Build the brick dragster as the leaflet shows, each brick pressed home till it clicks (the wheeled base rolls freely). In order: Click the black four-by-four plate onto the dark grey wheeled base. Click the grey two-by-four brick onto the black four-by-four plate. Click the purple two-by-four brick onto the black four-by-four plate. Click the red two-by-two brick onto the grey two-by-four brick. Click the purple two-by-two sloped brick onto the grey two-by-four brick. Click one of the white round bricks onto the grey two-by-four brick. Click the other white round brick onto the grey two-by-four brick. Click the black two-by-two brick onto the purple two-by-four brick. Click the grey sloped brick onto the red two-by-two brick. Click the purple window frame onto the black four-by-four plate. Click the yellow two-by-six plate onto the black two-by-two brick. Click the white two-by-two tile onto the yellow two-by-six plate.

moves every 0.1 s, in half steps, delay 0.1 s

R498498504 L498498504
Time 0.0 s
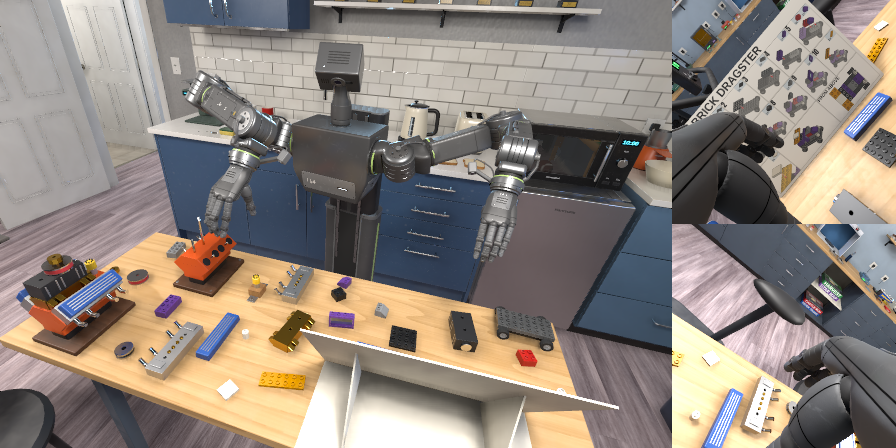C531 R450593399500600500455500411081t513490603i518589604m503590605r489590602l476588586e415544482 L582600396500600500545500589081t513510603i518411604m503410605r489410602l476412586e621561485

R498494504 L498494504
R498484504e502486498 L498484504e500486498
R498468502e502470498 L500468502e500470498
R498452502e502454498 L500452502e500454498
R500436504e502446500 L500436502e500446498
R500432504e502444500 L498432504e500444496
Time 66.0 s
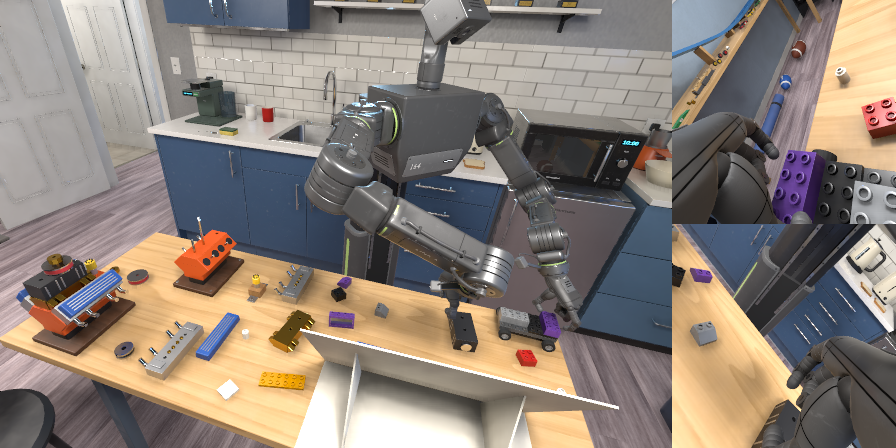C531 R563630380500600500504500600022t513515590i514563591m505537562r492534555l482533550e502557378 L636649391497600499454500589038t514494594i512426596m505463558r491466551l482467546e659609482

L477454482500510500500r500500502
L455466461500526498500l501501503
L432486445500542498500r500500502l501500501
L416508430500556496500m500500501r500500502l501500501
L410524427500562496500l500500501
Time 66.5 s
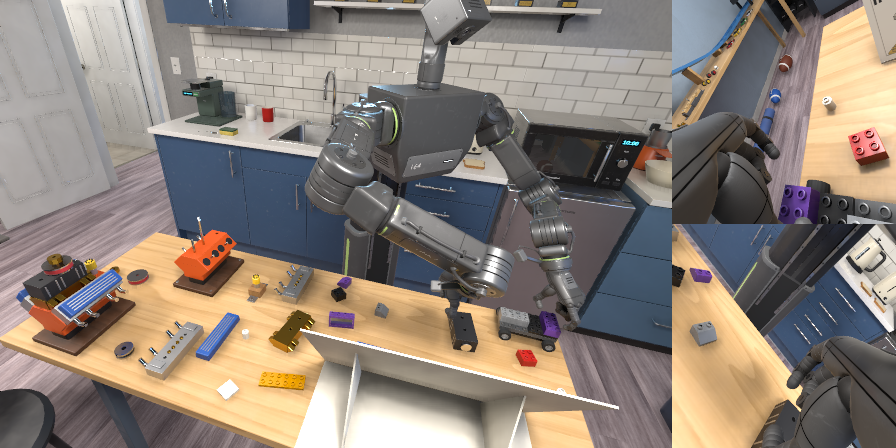C531 R563630380500600500504500600022t513515590i514563591m505537562r492534555l482533550e502557378 L628644384498600500471500596038t513495595i512426596m505463562r492466554l482467549e657607474

L421536434500558496500r500500502
L436544449500550498500
L459542467500534498500
L477538484498520500500
hold
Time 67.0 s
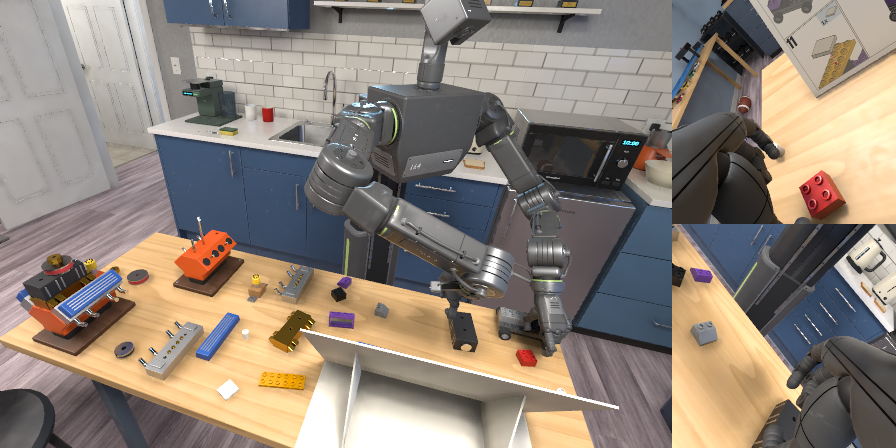C531 R563630380500600500504500600022t513515590i514563591m505537562r492534555l482533550e502557378 L616651373500600501501499600038t513495595i512426596m505463563r492466556l482467550e651607464

L498514500
L500506502
hold
L500500502500500500500
hold
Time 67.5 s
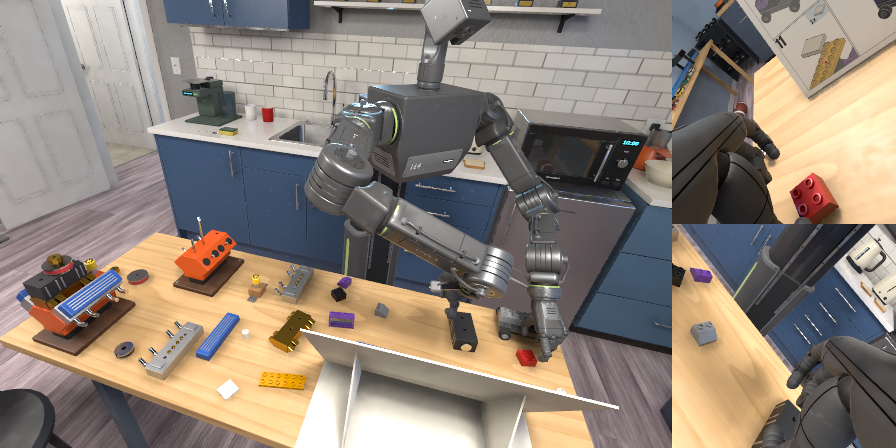C531 R563631380500600500504500600022t513515590i514563591m505537562r492534555l482533550e502557378 L616653373500600500502500600038t513495595i512426596m505463563r492466556l482467550e650607464

hold
Lt500501502i500498503
Lt500505506i500493507
Lt501511508i500488508
Lt501513506i501488505
Lt501510503
Lt499505501
Lt499502500
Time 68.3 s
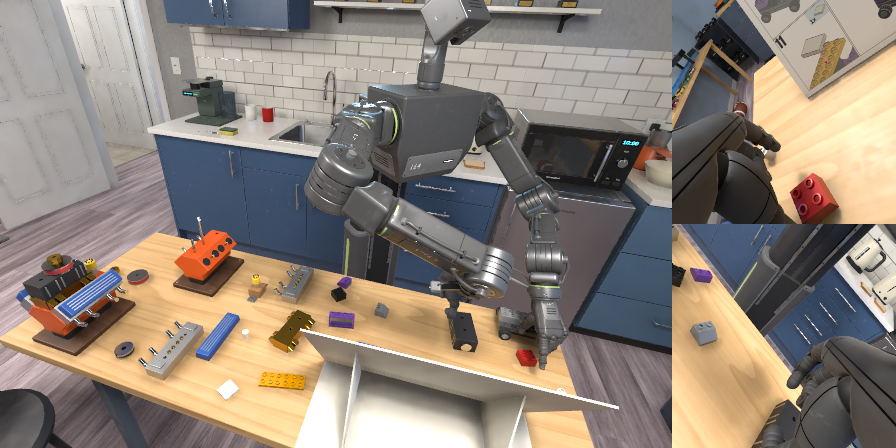C531 R563631380500600500504500600022t513515590i514563591m505537562r492534555l482533550e502557378 L616653373500600500502500600060t514510603i513411604m505463563r492466556l482467550e650607464

hold
L500500504t500493501i500502501
L502510504t500494501i500504501
L502522504e498500500
L504534504t500494500i500505501
L502536504i500506500
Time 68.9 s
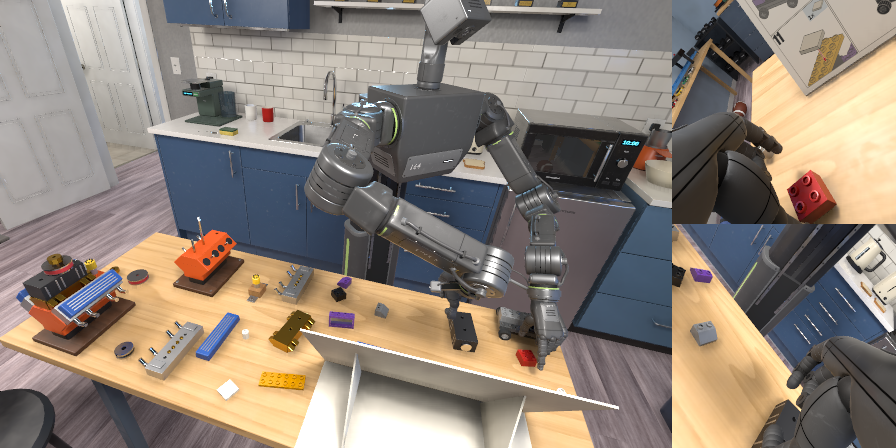C531 R563630380500600500504500600022t513515590i514563591m505537562r492534555l482533550e502557378 L616656373500600500502500600052t513504604i513416605m505463563r492466556l482467550e650607465

L502532504t500495500
L500524504t500494500i500505500
Lt500494500i500505500
Lt500494500i500506500
Lt500495500
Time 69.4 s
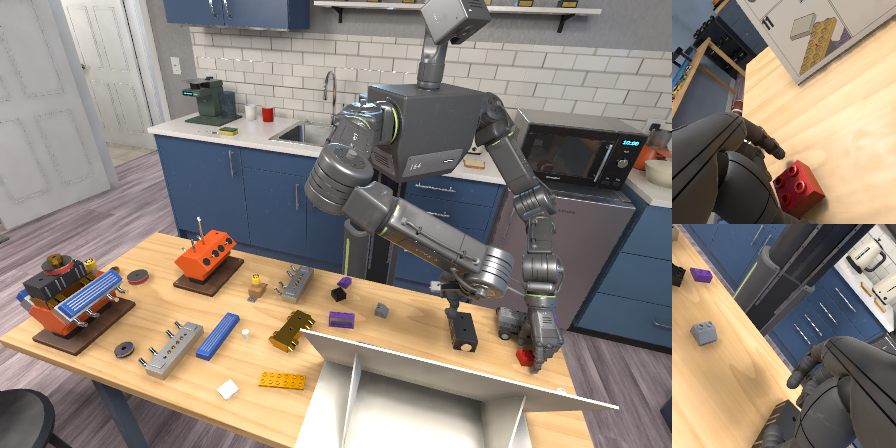C531 R563631380500600500504500600022t513515590i514563591m505537562r492534555l482533550e502557378 L617661373500600500502500600038t513495604i513425605m505463563r492466556l482467550e649608465

Lt500496500i500505500
Li499506500
Lt500497500
Lt500496500i500505500
Lt500496500i500505500
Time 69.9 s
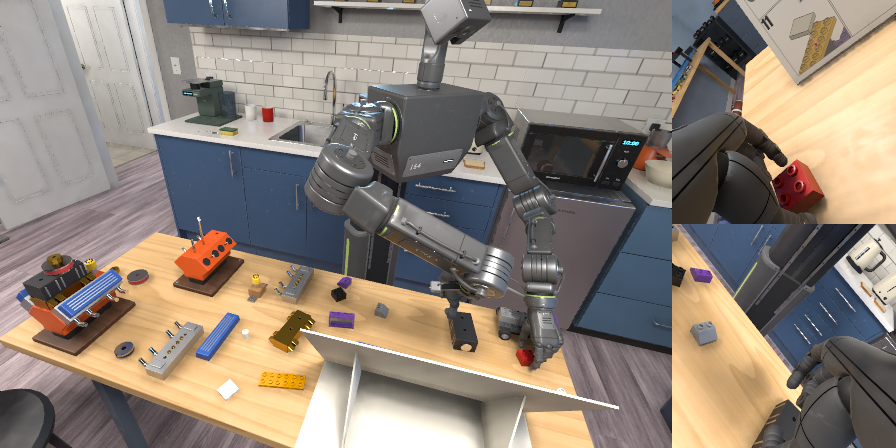C531 R563631380500600500504500600022t513515590i514563591m505537562r492534555l482533550e502557378 L617661373500600500502500600029t513490604i512433605m505463563r492466556l482467550e649608465

Lt500496500i500505500
Lt500496500i500505500
Lt500496500i500505500
Lt500496500i500505500
Lt500496500i500505500
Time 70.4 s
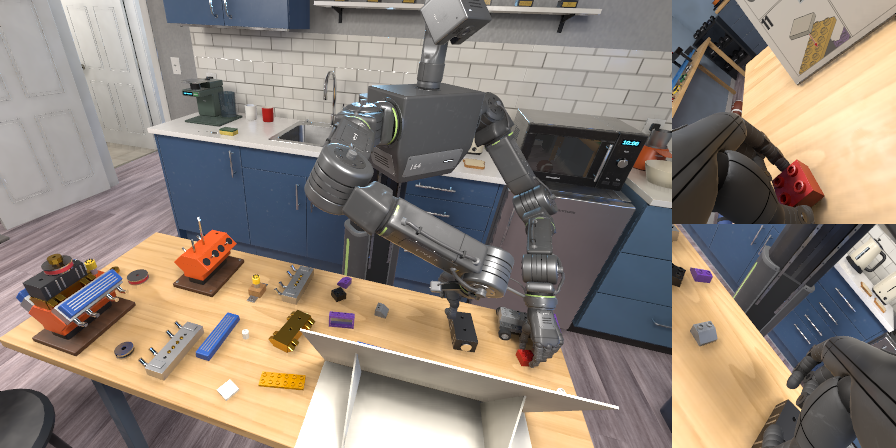C531 R563631380500600500504500600022t513515590i514563591m505537562r492534555l482533550e502557378 L617661373500600500502500600020t513484604i513440605m505463563r492466556l482467550e649608465

Lt500496500i500505500
Lt500499500i500502500
Lt500495499i501506499m500500499r500500499l500500499
Lt500490498i501510497m500500497r500500497l501500498
Lt501488498i502512497
Li501511497m500500497l501499498
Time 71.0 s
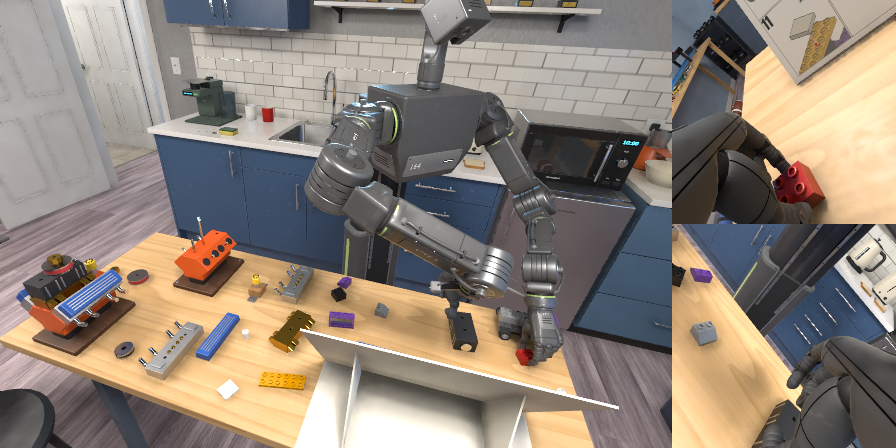C531 R563631380500600500504500600022t513515590i514563591m505537562r492534555l482533550e502557378 L617661373500600500502500600017t513482604i513443605m505463560r492466553l482467549e649608465

Lt501487497i501512497m500500497r500500498l501500498
Li501512497r500500498
L500498502m500500497r500500498l500500498
L500488502
L500476502m500500498r500500498l500500498
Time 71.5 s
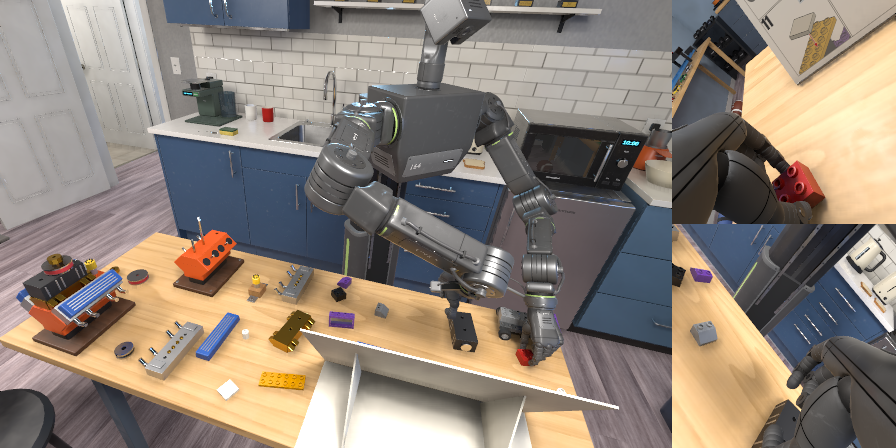C531 R563631380500600500504500600022t513515590i514563591m505537562r492534555l482533550e502557378 L617660373500600500502500600016t513482604i512442605m505463556r492466551l482467546e649608465

L500454504500504500500m500500498r500500498l500500498
L501434510500512500500
L506414526500520500500m500500498r500499498l500499499
L509406545500528500500
L516422573500532500500
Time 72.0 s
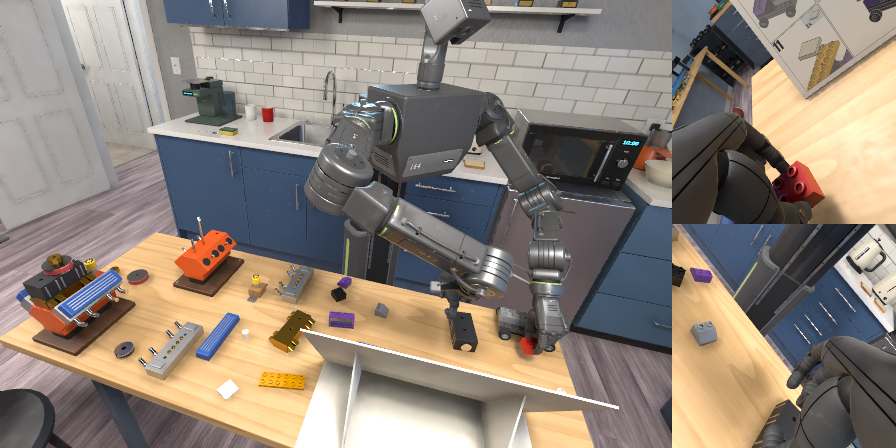C531 R563631380500600500504500600022t513515590i514563591m505537562r492534555l482533550e502557378 L617648376500600500510500599016t513482604i512442605m505463554r492466548l482466544e655605466

L519450597500534500500
L522478603500530500500m500499499r500499499l500499499e566476575
L519496595500526500500
L514506573502520500500
L510512551
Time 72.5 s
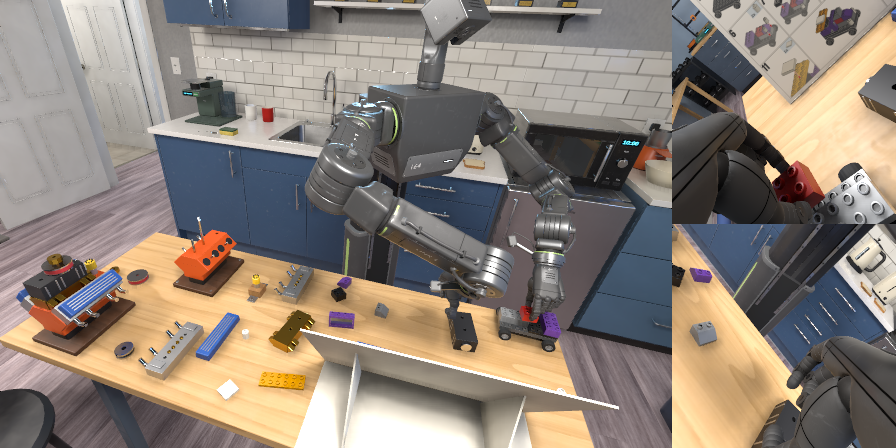C531 R563630380500600500504500600022t513515590i514563591m505537562r492534555l482533550e502557378 L621643393500600499529501596017t513482604i512442605m505462552r492465547l482465543e666600480

L504510530502508502500
hold
hold
hold
hold
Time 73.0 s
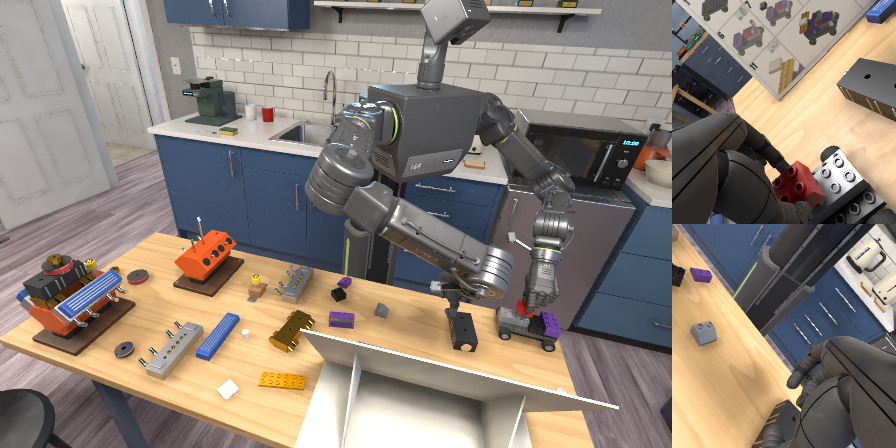C531 R563631380500600500504500600022t513515590i514563591m505537562r492534555l482533550e502557378 L621644396500600500532500595017t513482604i512442605m505462552r492465547l482465543e668600483

L500504502
L500508502498502500500
L500512504
L500512504
L500510504
L500508504
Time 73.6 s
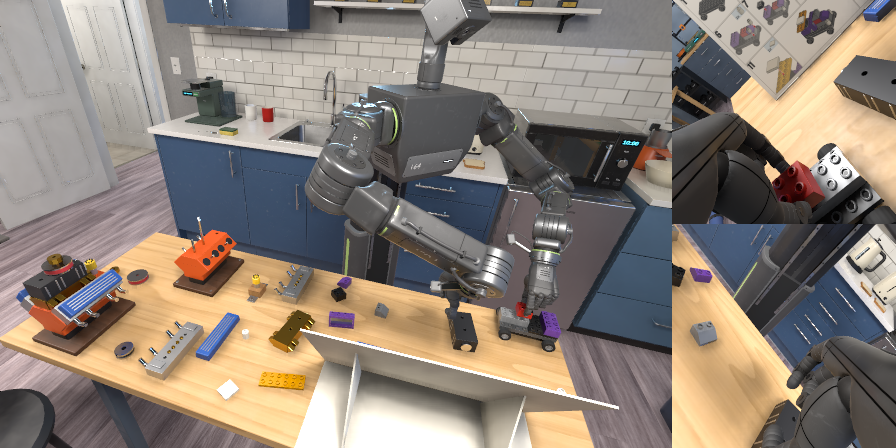C531 R563631380500600500504500600022t513515590i514563591m505537562r492534555l482533550e502557378 L621646396500600499533501594017t513482604i512442605m505462552r492465547l482465543e668600483

L500506502
L500504502
hold
L498502500
hold
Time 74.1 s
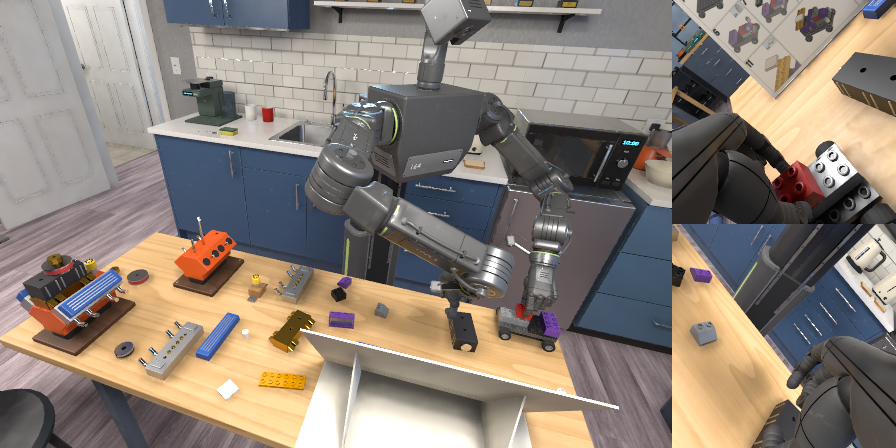C531 R563631380500600500504500600022t513515590i514563591m505537562r492534555l482533550e502557378 L622647396499600499533501594017t513482604i512443605m505462552r492465547l482465543e667601483

hold
L498500498
hold
hold
hold
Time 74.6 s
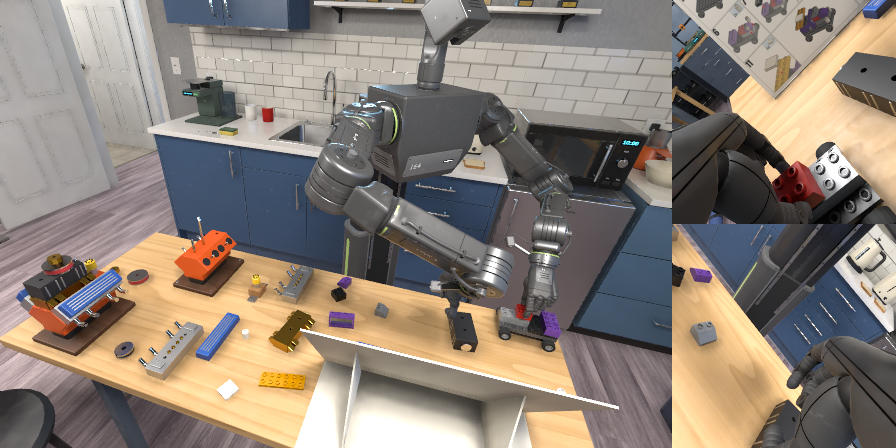C531 R563631380500600500504500600022t513515590i514563591m505537562r492534555l482533550e502557378 L621647396500600499533501594017t513482604i512443605m505462552r492465547l482465543e667601483

hold
L498502502t501483496i503516495m500500501
Lt502469489i505529488m500501502r500500501l500500501
L500504504t505457478i508540476
L500504504t505456477i508540475m500501500r499499500
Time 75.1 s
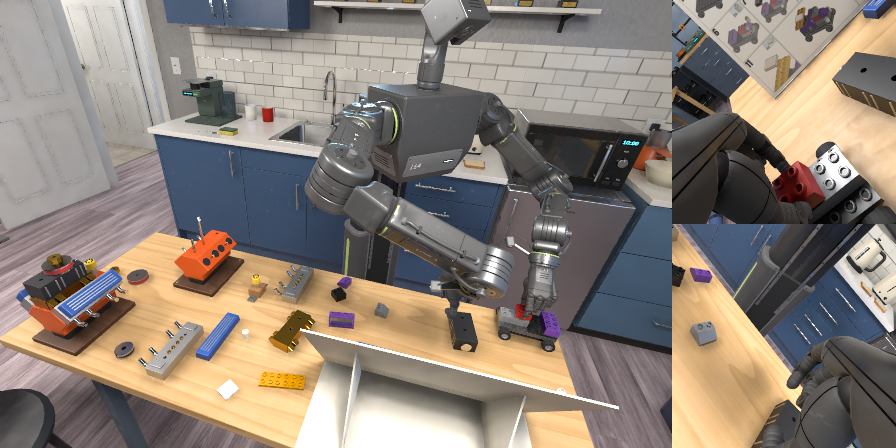C531 R563630380500600500504500600022t513515590i514563591m505537562r492534555l482533550e502557378 L621647396499600499533501594016t513481604i513444605m505463554r492465548l482465543e667601483

L500508504i508540475m500499499
L500512502l500500499
L500518500i509542474
L500522500
L498524500
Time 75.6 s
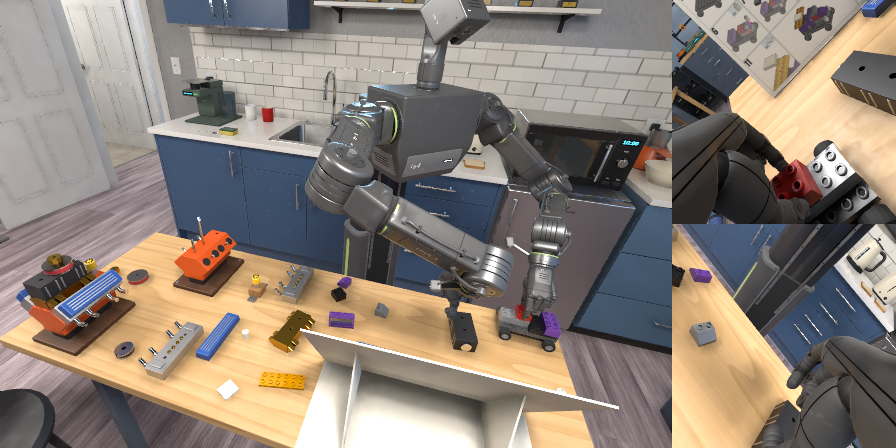C531 R563630380500600500504500600022t513515590i514563591m505537562r492534555l482533550e502557378 L621648396499600499533501594015t513479604i512442605m505462553r491464547l481465543e667601483

L498524500
hold
Li509542475r500500499
hold
L500522500
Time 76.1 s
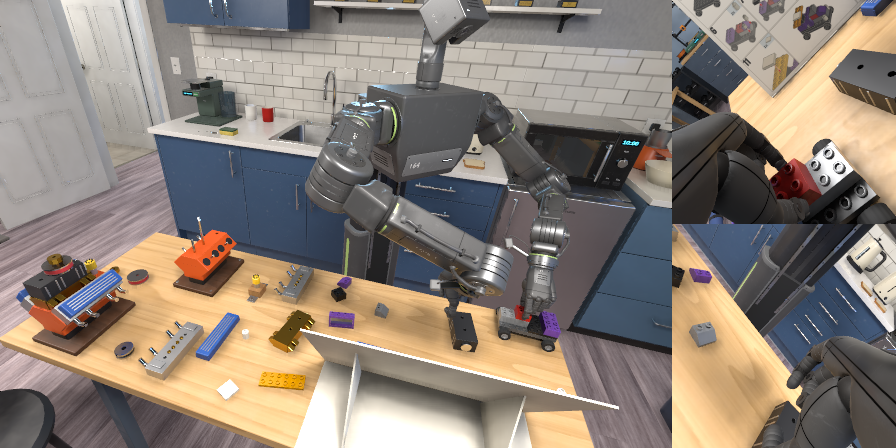C531 R563630380500600500504500600022t513515590i514563591m505537562r492534555l482533550e502557378 L621649396499600499533501594015t512479604i512442604m505462553r491464547l481465543e666602483

hold
hold
L500516500t502477492i504524492
L500510500t500501500i500501500
L500504500i500499500
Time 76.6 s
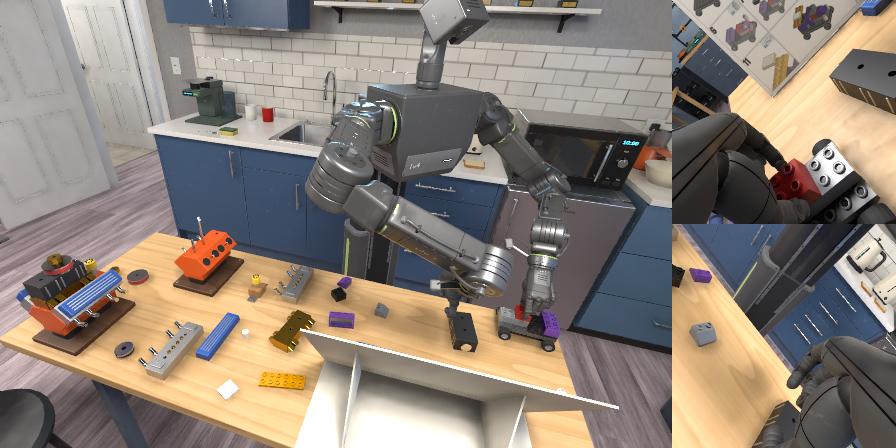C531 R563630380500600500504500600022t513515590i514563591m505537562r492534555l482533550e502557378 L621649396499600499533501594016t512481604i512442604m505462553r491464547l481465543e666602483

L500498502t500501500i500498500
L498490502i500498500
L498486504t500501499i500497500
L498482504t500509500i500490501m500501503r500501503l500501503
L500478502m500500505
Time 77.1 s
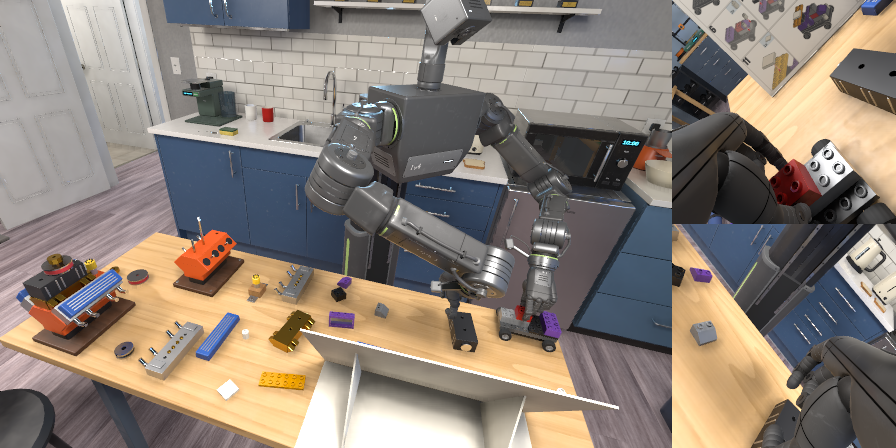C531 R563630380500600500504500600022t513515590i514563591m505537562r492534555l482533550e502557378 L621648396499600499533501594022t512484603i512437605m505462553r491464547l481465543e667601483

L500470502t500506501i500494501m500500505r500502506l501502505
L496464502t501502501m500500505l501500503
L482454501500492500500m500501504r500500503l500500503
L462450503500484500500t501499500m500501504r500500502l500500501
L436454503500474500500t500499500l500500501
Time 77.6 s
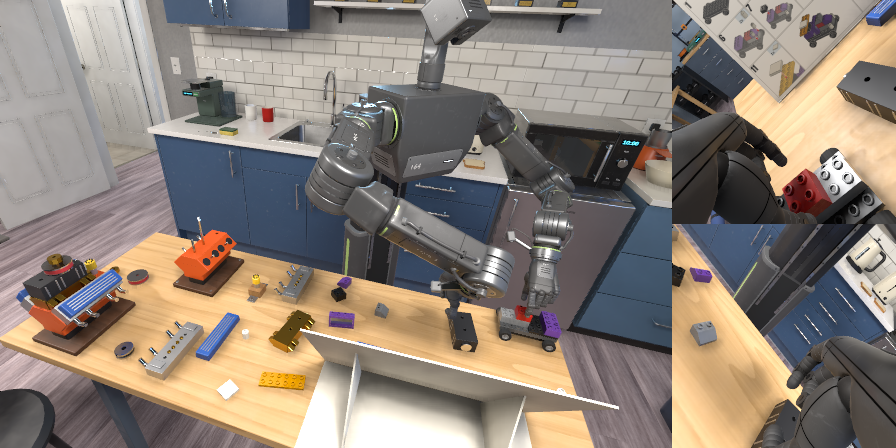C531 R563630380500600500504500600022t513515590i514563591m505537562r492534555l482533550e502557378 L619641396499600499530501595031t513491605i512431606m505463561r491466553l481466548e667600482

L420468504500466500500r500500502l501500501
L432496503500468500500
L454520503500474500500r500500501
L476526504l500500501
hold
